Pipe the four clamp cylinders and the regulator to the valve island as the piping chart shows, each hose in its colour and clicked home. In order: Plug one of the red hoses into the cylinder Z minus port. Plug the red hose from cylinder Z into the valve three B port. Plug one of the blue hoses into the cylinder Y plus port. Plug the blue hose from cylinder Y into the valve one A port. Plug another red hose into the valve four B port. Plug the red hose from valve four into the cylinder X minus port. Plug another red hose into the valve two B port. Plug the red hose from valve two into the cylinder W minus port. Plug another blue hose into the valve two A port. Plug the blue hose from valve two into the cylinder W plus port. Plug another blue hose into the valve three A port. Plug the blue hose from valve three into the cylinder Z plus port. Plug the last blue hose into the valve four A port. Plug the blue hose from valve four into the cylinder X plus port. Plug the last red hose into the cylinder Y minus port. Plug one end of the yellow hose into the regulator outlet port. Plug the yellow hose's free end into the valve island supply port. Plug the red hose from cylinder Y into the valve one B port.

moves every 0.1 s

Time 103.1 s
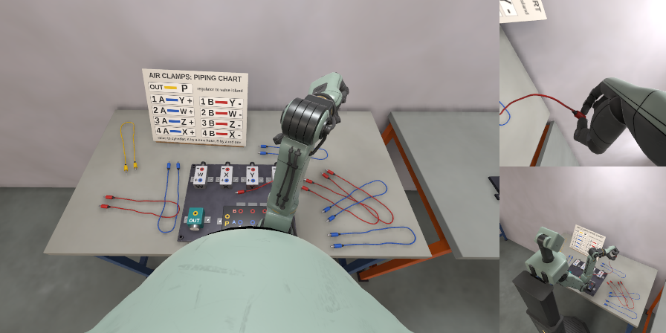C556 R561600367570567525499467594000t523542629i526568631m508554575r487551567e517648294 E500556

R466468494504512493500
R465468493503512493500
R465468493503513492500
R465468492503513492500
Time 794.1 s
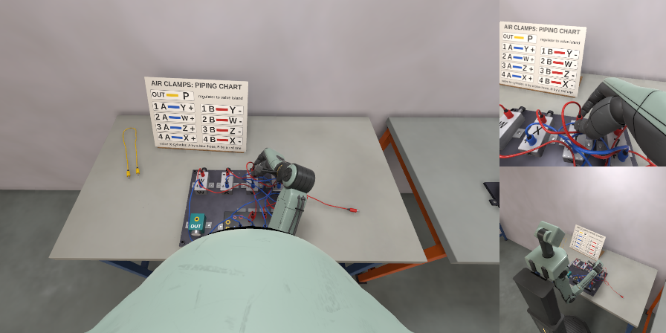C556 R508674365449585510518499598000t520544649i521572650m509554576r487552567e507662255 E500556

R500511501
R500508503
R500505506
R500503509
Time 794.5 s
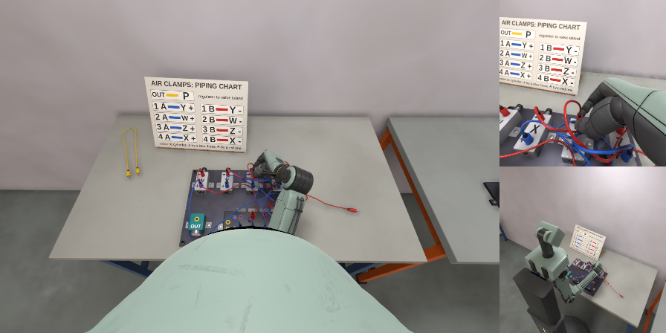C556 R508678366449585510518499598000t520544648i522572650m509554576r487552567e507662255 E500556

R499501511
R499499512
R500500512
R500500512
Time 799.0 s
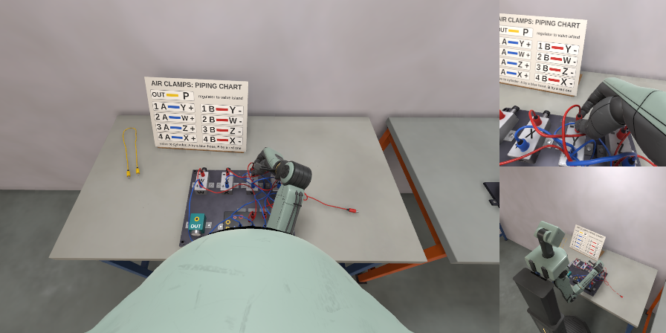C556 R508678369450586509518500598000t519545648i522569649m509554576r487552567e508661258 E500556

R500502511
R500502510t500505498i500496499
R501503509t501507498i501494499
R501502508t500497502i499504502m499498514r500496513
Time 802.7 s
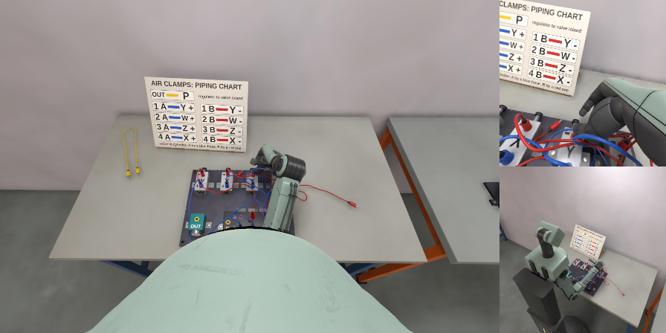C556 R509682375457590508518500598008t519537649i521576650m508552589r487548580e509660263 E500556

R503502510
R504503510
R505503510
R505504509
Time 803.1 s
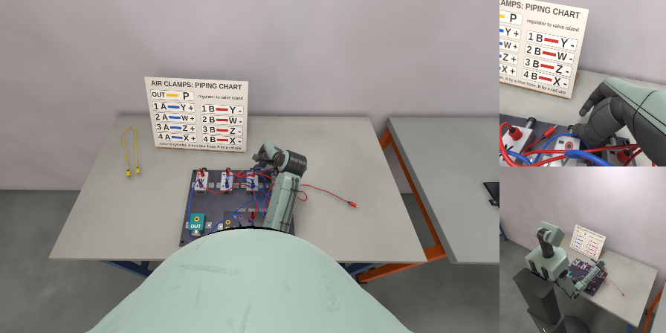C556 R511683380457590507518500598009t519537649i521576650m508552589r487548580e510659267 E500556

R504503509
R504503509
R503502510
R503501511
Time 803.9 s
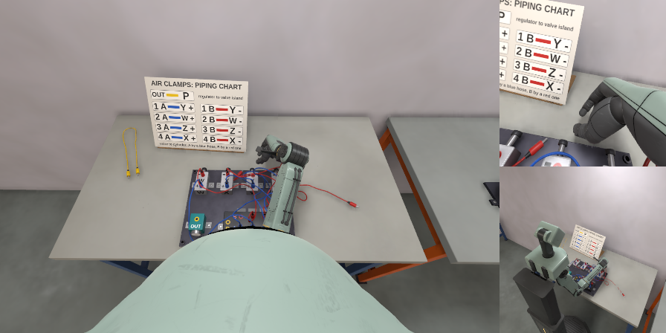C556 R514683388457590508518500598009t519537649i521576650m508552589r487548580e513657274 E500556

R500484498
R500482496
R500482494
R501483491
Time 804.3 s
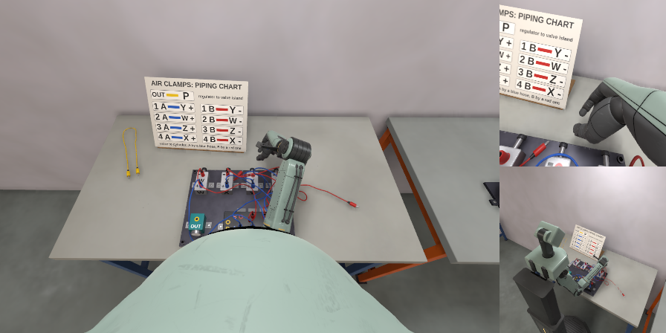C556 R514675386457590508518500598009t519537649i521576650m508552589r487548580e513657275 E500556

R502484484
R503484478500500501500
R503484476500500502500
R503484476
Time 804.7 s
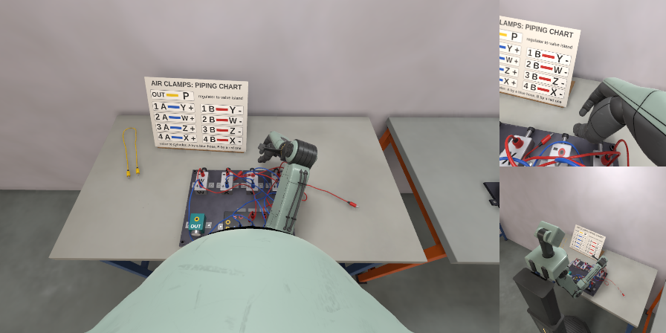C556 R515668378456589509519499598009t519537649i521576650m508552589r487548580e513658270 E500556

R503484476499499502500
R503485477
R502488482
R502491487500500501500
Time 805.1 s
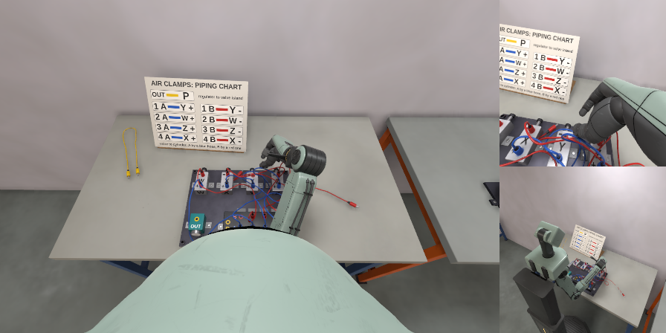C556 R516662368454589508518500598009t519537649i521576650m508552589r487548580e513659266 E500556

R501495493
R500499498
hold
hold
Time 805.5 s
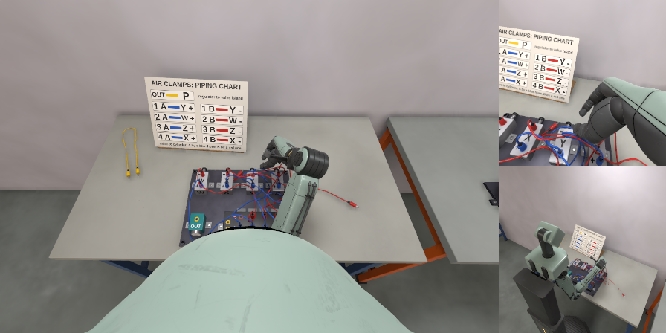C556 R516660366454588509518500598009t519537649i521576650m508552589r487548580e513660265 E500556

hold
hold
Rt500495501i499507501
Rt499480503i498523503
Rt500463502i499536501
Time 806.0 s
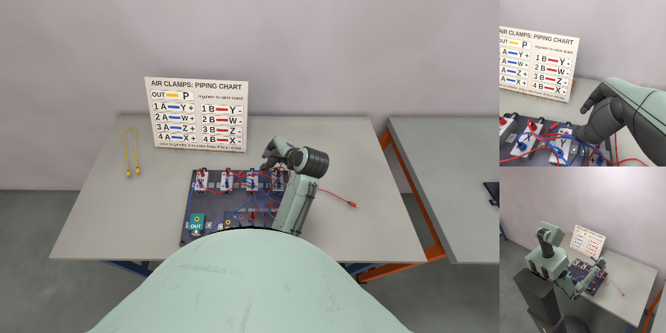C556 R516660366454588508518500598027t519525651i519591653m508552589r487548580e513660265 E500556

Rt500458498i500540497
Rt501469496i501527496
hold
Ri500504499
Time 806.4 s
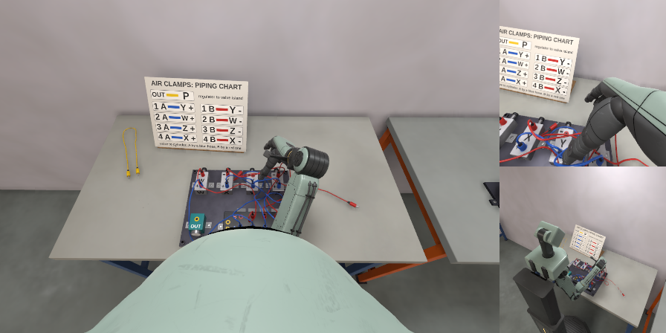C556 R516660366454588508518500598080t520489648i520623649m508552589r487548580e513660265 E500556

hold
hold
R505500498500500499500t500501500i500498500
R511500497499501497500t500504501i500495502
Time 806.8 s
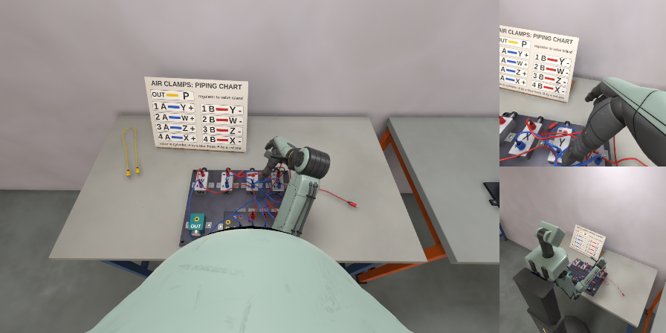C556 R518660365455589508518500598080t520489648i520623649m508552589r487548580e513660265 E500556

R519500494499503496500t500508501i500492501
R527501492499504494500t500510501i500490501
R536501489498505492500t500511500i500489500
R544500486497505490500t500511500i500490500
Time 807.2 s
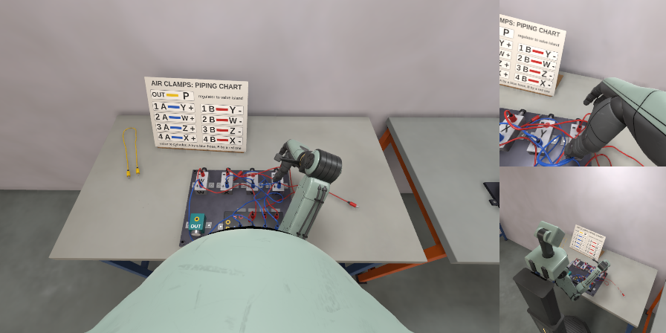C556 R530661362463592509524500597064t520499649i520612650m508552589r487548580e515659265 E500556

R548497485497505490500t499510500i499490500
R551495485497506490500t499509499i499489495
R552494485497505491500t499509493i500489489
R552494485497504492500t500510486i502490484
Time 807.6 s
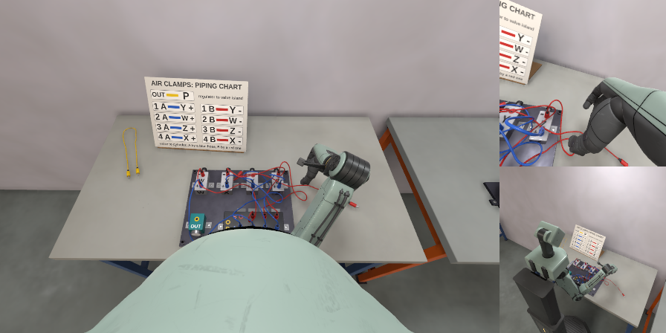C556 R552659355477597508532500595044t520512647i519597645m508552589r487548580e520658267 E500556

R552494485497505492500t502509484i503491485
R552495484497505492500t502506488i503491491
R551498484496504492500t502506492i502490496
R551501485496505492500t501508496i501494500
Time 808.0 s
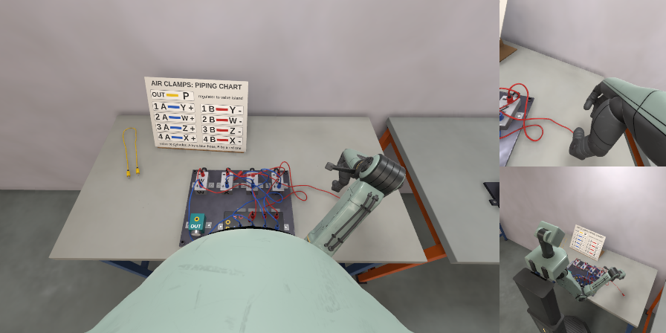C556 R579658347490599504539501592026t522523630i523584630m508552589r487548580e529656269 E500556

R549504486496505492500t500510498i500495500
R545506487497504492500t500509499i500496500
R539510489497504493500
R532514491497503494500t500501500
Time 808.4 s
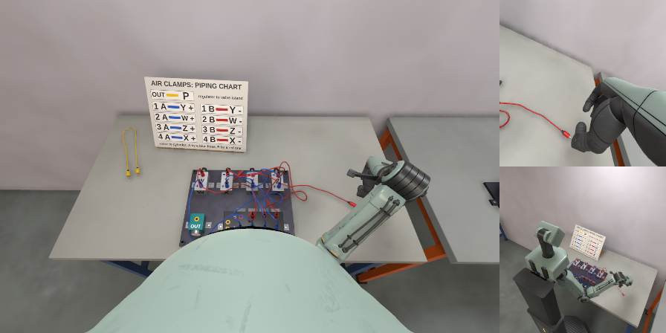C556 R599661341500600499545501589014t522533629i523579630m508552589r487548580e535654269 E500556

R524518494498502495500t501500500i500499500
R517521496499502496500t500501500
R512524497499502497500t500500499i500498499
R510525497t500504498i501494498m500500497r500501497
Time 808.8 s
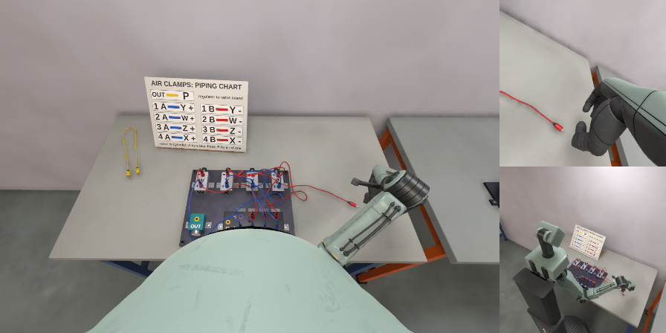C556 R607671339504600497547501588013t522533628i523578630m508552589r487548580e534655267 E500556

R509524497500501498500t500501500i500499500m500500501r500501500
R508522498500501498500t500504499i500497499m500500499r500500499
R506519498499501498500t500499501i500503501m500500502r500500502
R505514499t500499501i500502501
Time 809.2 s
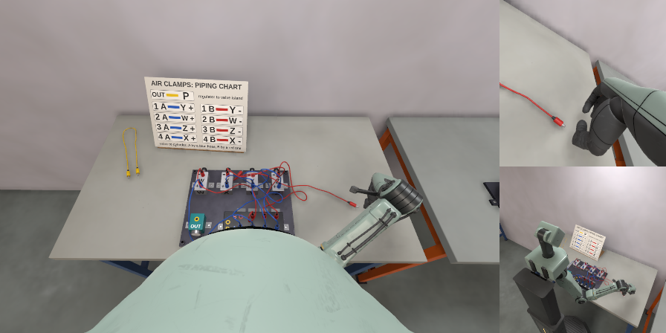C556 R610680338506600496549501587009t522536628i524576630m508552589r487549579e532656265 E500556

R503510499r500500501
R502506499
R501503500500500499500
hold
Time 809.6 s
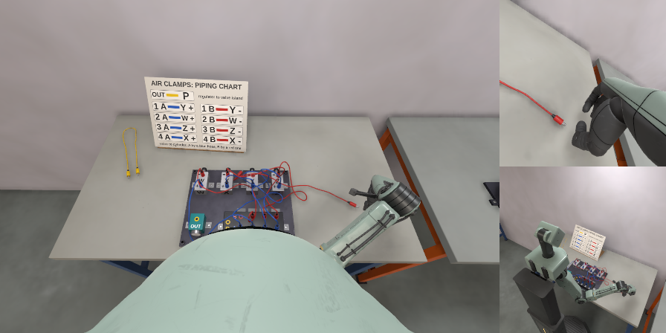C556 R611683338507600496549500587011t522535629i524578631m508552590r487549580e532656265 E500556

R500500500
hold
hold
R497504501499501499500
R494509502498501497500
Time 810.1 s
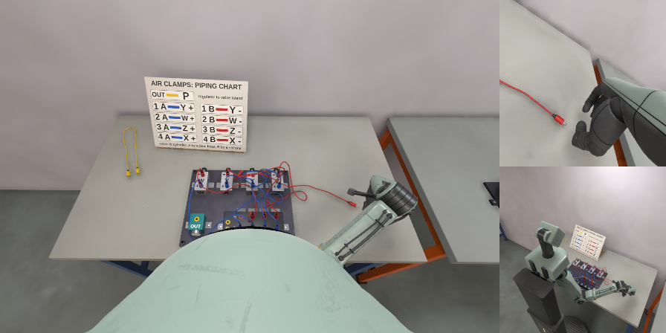C556 R610684338508600495549501587011t522535629i524578631m508552590r487549580e531656265 E500556

R491516503497501494500
R489521503497502492500
R488524504496502492500
R490524504496502493500
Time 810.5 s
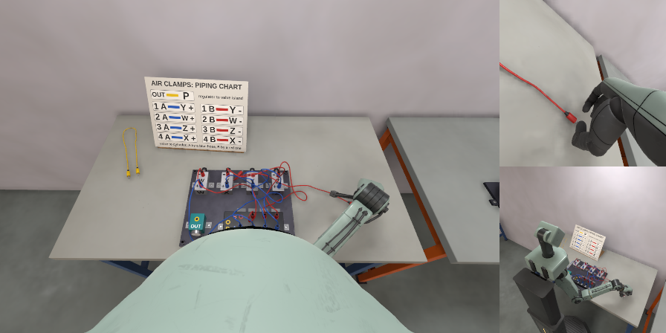C556 R606693340518598489552500586011t522534629i524578631m508552590r487549580e524659262 E500556

R494520502498501495500
R497515501499501498500
R499509500
R500505500500500499500
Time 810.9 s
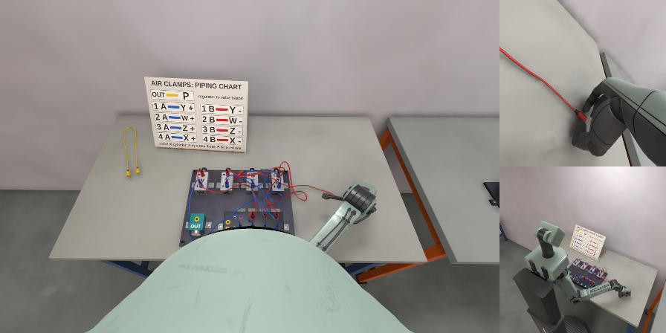C556 R605699340521597487553500585011t522534629i524578631m508552590r487549580e520659261 E500556

hold
hold
R500501500
R500502500
hold
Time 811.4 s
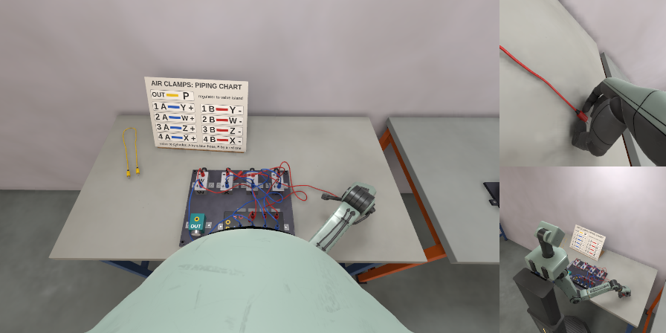C556 R605700340522597487553499585011t522534629i524577630m508552590r487549580e520659261 E500556

hold
Rt500504500i500497501
Rt500505500i500496501
Ri500495501
Ri501495500
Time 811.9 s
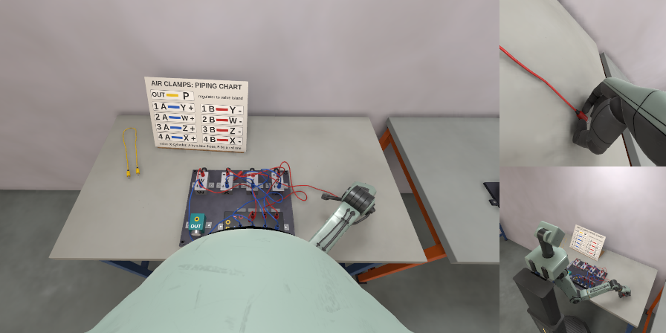C556 R605700340522597487553499585005t522539629i524574631m508552590r487549580e520659261 E500556

Rt500501500i501495500
Rt500501500i501495500
Rt500502500i500496501
Rt500500499i500499500
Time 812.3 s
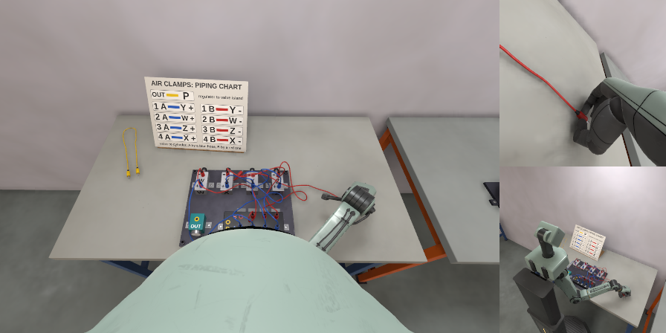C556 R605700340522597487553499585002t522540629i525569630m508552590r487549580e520659261 E500556

Rt500504497i500497498m500500497r500500498
Rt501508496i501493496m500499496r500500496
R500502499t501509496i501492496
Rt501510496i502491496m500500496r500500496
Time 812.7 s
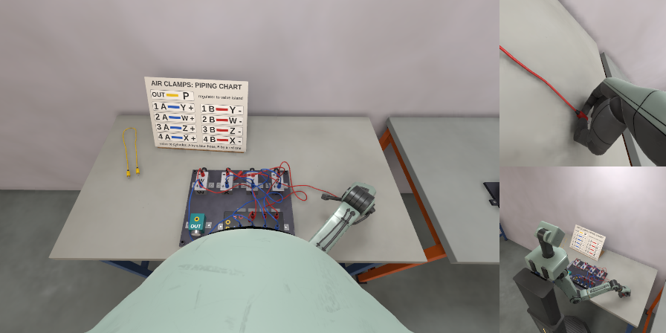C556 R605700340522597487553499585000t522541628i525568630m508552586r487549576e520659261 E500556

R500499499m500500496r500500497
R500495499t501509497m500500496r500500497
R500489500t501507497i501492496m500500496r500501497
R500483501t501504499i500495498m500500496r500501497
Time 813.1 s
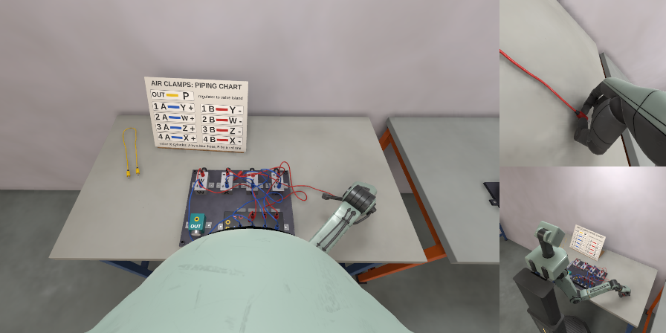C556 R605697340522597487553500585000t522542628i525568630m508552581r487549573e520659261 E500556

R500482501t501502499i500496498m500500496r500501497
R500487500r500501497
R500492500t501503499m500501498r500501497
hold
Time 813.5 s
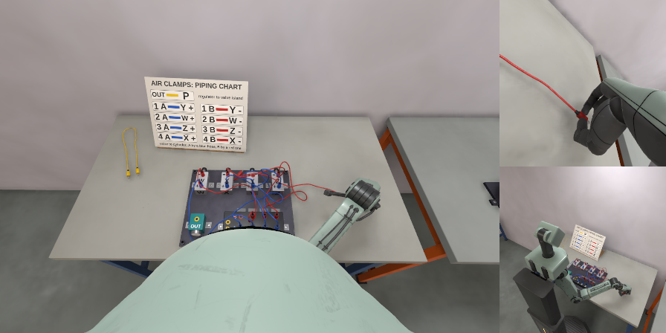C556 R605691340522597487553499585000t522541628i524568630m508552577r487551569e521659262 E500556

hold
Rm500502499r500501499
hold
hold
R499496501
